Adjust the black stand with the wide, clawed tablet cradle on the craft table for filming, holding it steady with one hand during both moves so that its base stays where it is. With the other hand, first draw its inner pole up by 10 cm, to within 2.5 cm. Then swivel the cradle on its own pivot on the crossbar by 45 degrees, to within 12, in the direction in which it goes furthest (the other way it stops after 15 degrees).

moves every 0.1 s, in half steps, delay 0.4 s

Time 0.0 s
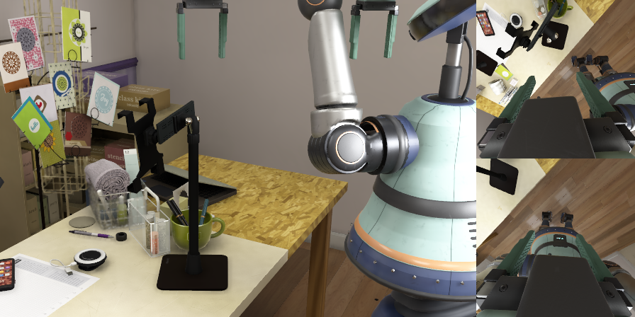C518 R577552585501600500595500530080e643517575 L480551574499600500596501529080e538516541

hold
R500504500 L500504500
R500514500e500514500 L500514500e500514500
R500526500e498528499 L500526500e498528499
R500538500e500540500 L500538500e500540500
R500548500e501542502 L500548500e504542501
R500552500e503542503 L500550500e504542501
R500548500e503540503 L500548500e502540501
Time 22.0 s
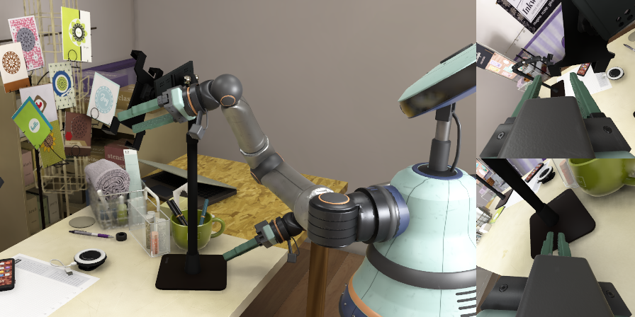C518 R496688592412547492525559577013e616644605 L440586557409538515537561570055e520620583

R514492502 L513496497e510494503
hold
hold
L500500500
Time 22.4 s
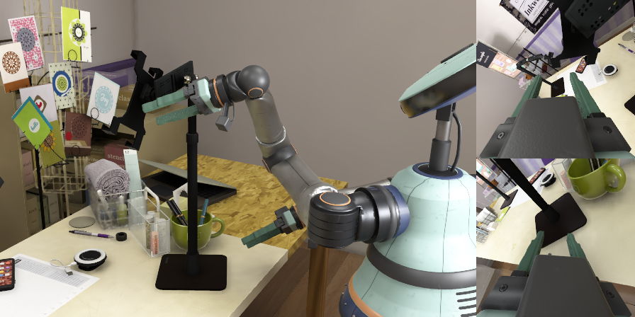C518 R508679593412547493525559577049e629643614 L452581555409537515537561570055e527614585

L500500500
hold
hold
hold
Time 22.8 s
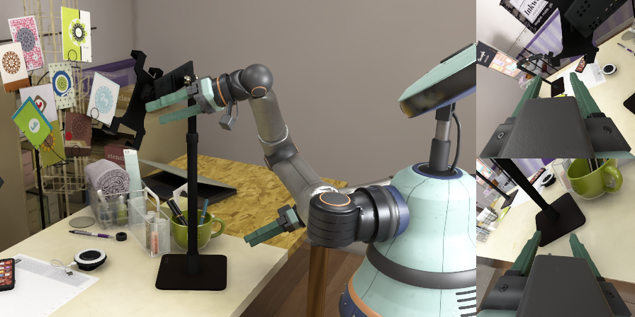C518 R509678593412547493525559577056e631642615 L453580554409538515537561570055e529613585

hold
hold
hold
hold
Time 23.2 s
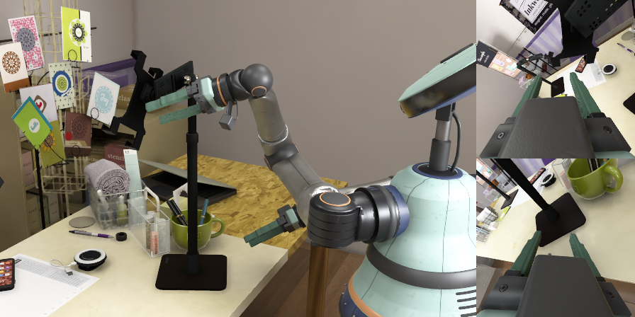C518 R509678593412547493525559577056e631642615 L453580554409538515537561570055e529613585

hold
hold
hold
hold
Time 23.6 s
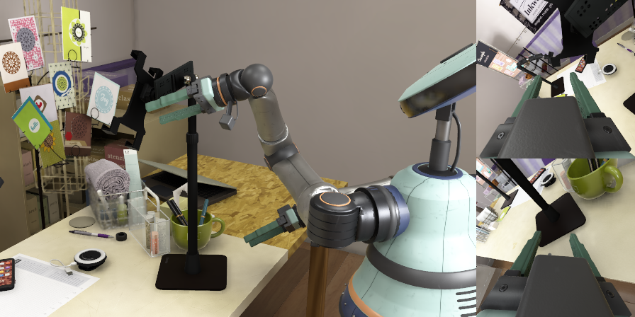C518 R509678593412547493525559577056e631642615 L453580554409538515537561570055e529613585

done
